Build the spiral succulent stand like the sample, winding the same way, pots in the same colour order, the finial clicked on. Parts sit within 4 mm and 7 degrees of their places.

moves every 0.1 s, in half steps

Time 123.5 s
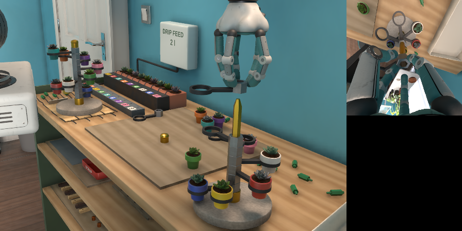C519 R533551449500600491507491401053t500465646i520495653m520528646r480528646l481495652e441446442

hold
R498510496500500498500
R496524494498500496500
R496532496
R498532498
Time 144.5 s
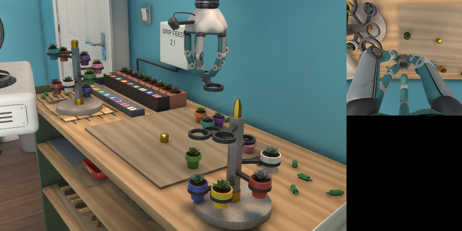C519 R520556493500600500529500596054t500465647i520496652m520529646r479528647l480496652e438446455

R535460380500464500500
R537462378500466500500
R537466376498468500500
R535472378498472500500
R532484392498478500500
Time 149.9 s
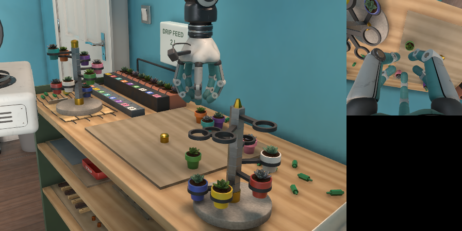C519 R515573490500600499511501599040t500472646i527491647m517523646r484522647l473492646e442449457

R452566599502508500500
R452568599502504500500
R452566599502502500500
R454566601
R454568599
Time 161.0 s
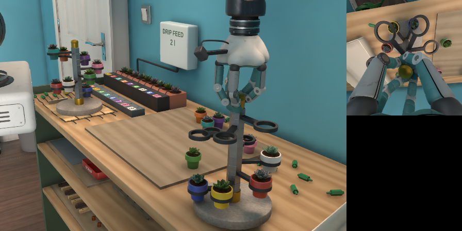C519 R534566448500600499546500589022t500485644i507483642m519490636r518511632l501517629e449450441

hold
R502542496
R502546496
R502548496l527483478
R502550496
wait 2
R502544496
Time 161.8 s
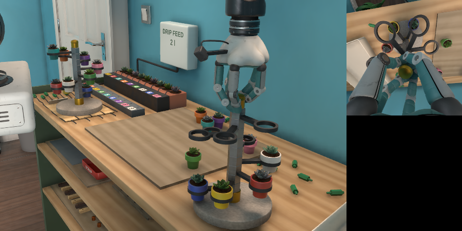C519 R534566448501600499546501589022t500485644i507483642m519490636r518511632l501517629e449450441

R502536496
R502530496
R502522496i462527450
R502516496
R502508496
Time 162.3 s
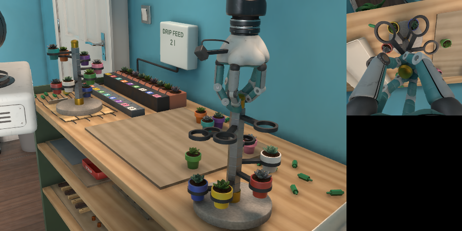C519 R534566448500600499546501589022t500485644i507483642m519490636r518511632l501517629e449450441

R502502496
R504498494
Rr500465471
R502500494
R500500496
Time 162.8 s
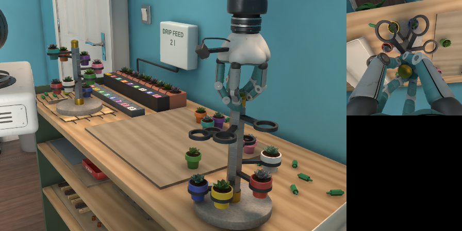C519 R535565448500600500546500589022t500485644i507483643m518490636r518510632l501517630e448449441

Rl528483477
hold
R500490496
R498480498
R498474498
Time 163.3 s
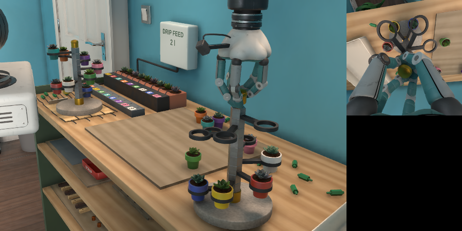C519 R535562448500600500546500589022t500485644i507483643m518490636r518510632l501517630e447449441

R496474498
R498472498
R498474498
R498486500
R498496500
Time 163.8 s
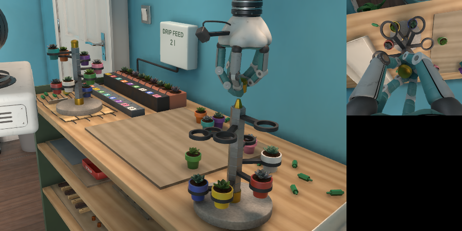C519 R535557448500600500546500589022t500485644i507483643m518490636r518510632l501517630e444447441

hold
hold
R498514498
R498530500
R498534500
R498530500
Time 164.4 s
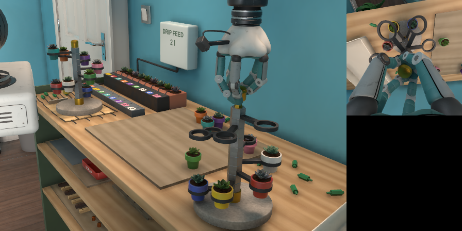C519 R535562448500600500546500589022t500485644i507483643m518490636r518510632l501517630e447449441

R498522498
R498514498
R498510498
R500516498
R500520498
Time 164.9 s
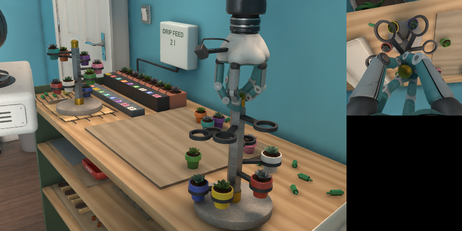C519 R535565448500600500546500589022t500485644i507483643m518490636r518510632l501517630e448449441

R500524496
hold
R500524498
Rt500495503i509512504m490522511r473501515l485479517
Rt500504498i497516497m484514505r479493509l494481512
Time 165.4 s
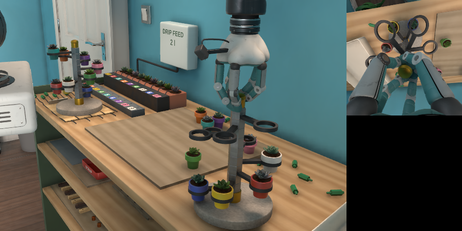C519 R534565448500600499546501589023t500484645i507482643m519490637r517512634l499517632e448450441

Rt500520487i477523479m472497487r492475491l515484495
R504524494t500535470i463527454m463482461r504462464l537484466
R504526494t500536468i461527449m463481457r505461460l539484463
R504526496i462527450m464483460r502464465l535483468
R502526498t500535469i462527449
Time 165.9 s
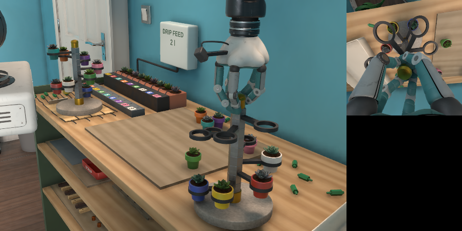C519 R534567448500600499546500589022t500484644i507483643m518490636r519509633l500517632e449450441

Rm463484460
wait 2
R502528498
R502532498
R502534498
R502536498r500465467
hold
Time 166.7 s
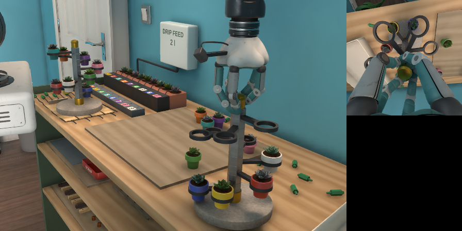C519 R534567448501600499546500589022t500484644i507483643m518489636r519509633l500517632e449450441

R502536498
hold
hold
R502538498
R502542498
R502544498
R502546498
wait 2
R502538498i461528449
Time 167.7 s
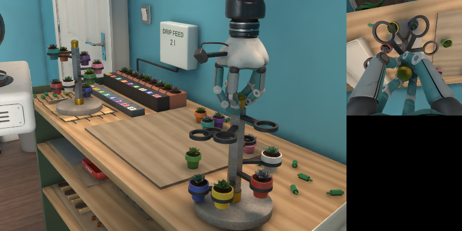C519 R534567448500600499546500589022t500484644i507482643m518489636r519509632l500517632e450451442

R502528498
R502520498
R502512498
R502504498
R502498498
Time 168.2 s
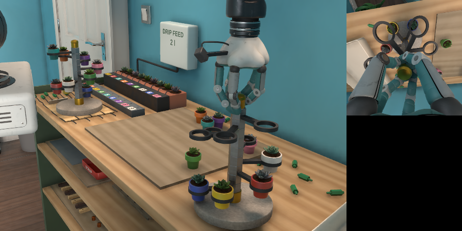C519 R534567448500600499546501589022t500484644i507482643m518489636r519509633l500517633e449450441

R502496496l533482468
Rt500536468
hold
hold
hold
R502498496
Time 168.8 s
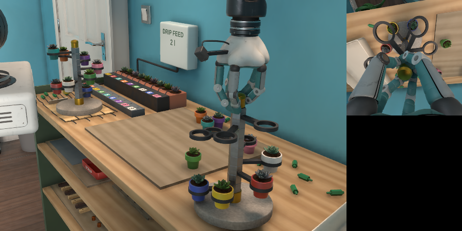C519 R534566448499600499546501589022t500484644i508482643m518489636r519509633l500517633e449450441

R502496496
hold
R500494498
R500492498
R498488498
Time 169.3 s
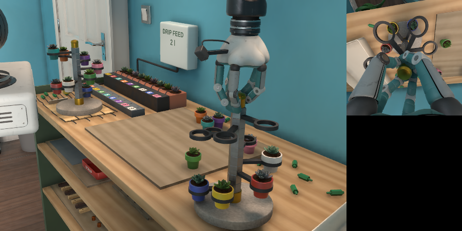C519 R534566448499600499546501589022t500484644i508482643m518489636r519509633l500517633e448450441

R498486498l533483468
R496484500
R494488500
R494490500
R496490500
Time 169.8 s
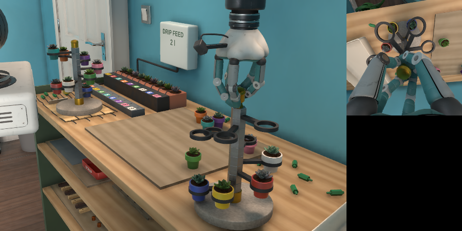C519 R534563449500600500546500589022t500484644i508482643m518489636r519508633l500517633e446448441

R498492500
R498494498
R498496498
hold
Rl533483469
hold
Rm463484461
